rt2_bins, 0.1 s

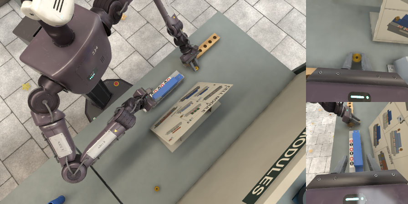R 384 76 987, 22 69 -69, 95 -31 0, 56. L 510 392 838, 74 -24 -63, -31 -95 0, 24. Base. Camera 520 -192 1976, -12 22 -97, 88 48 0

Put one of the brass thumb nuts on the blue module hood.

0 128 128 128 128 128 128 126 128 128 130 128 128 128 255 128 128 128
